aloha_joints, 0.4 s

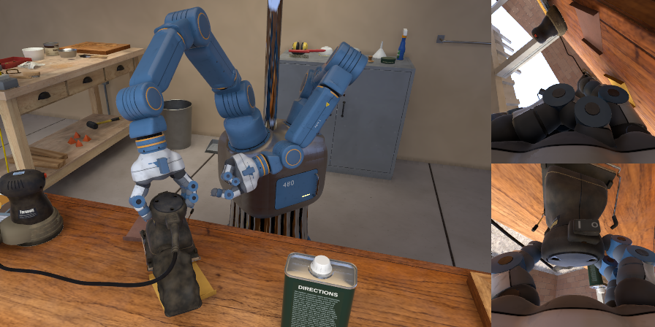R joints 41 21 -5 82 7 51 -146, 439 -555 183, 35 6 -93, -8 100 4, 68, tips 0 -48 115, 15 44 117, -18 42 118. L joints -32 68 16 100 -67 -37 -20, 312 -382 120, -12 -96 -24, 52 15 -84, 0, tips 0 20 119, 15 12 50, -15 12 50. Torso joints 154. Camera 1096 -740 613, -78 44 -45, 49 87 1
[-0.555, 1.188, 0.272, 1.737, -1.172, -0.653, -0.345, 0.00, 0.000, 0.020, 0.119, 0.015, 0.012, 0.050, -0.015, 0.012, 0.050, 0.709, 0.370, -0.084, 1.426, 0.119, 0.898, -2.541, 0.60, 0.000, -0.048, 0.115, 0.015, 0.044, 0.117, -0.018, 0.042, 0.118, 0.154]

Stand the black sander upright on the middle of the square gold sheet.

[-0.555, 1.184, 0.272, 1.746, -1.166, -0.656, -0.353, 0.02, 0.000, 0.020, 0.119, 0.014, -0.006, 0.032, -0.015, -0.007, 0.031, 0.686, 0.554, -0.032, 1.146, 0.104, 1.022, -2.610, 0.47, 0.000, -0.026, 0.111, 0.012, 0.025, 0.113, -0.015, 0.024, 0.114, 0.155]
